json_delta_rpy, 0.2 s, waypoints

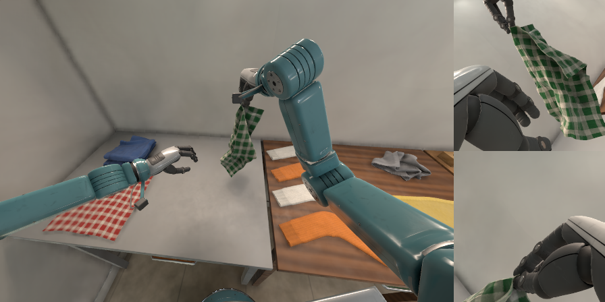R 561 -131 1207, 42 2 -91, 90 5 42, 0, tips 15 43 125, 22 52 126, 4 46 125. L 499 59 1026, 36 -55 -75, -42 63 -66, 26, tips 15 -27 125, 21 -67 125, 4 -67 125. Base. Head -9 43. Camera 136 -12 1411, 72 -11 -68, -15 -99 0

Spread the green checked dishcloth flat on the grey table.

{"right": {"position": {"x": 0.0, "y": 0.0, "z": 0.1}, "thumb": {"thumb_x": 5.1, "thumb_y": 38.7, "thumb_z": -21.9}, "index": {"index_x": -3.6, "index_y": -26.4, "index_z": -14.8}, "middle": {"middle_x": 2.2, "middle_y": -11.4, "middle_z": -7.7}}, "left": {"position": {"x": -10.4, "y": -12.1, "z": -9.9}, "rotation": {"roll": -0.5, "pitch": 0.1, "yaw": -3.0}, "grip": 0.26, "thumb": {"thumb_x": 0.1, "thumb_y": 0.0, "thumb_z": 0.2}, "index": {"index_x": 0.0, "index_y": -0.1, "index_z": 0.0}, "middle": {"middle_x": 0.0, "middle_y": -0.2, "middle_z": 0.1}}, "head": {"pan": 0.1, "tilt": 0.0}}
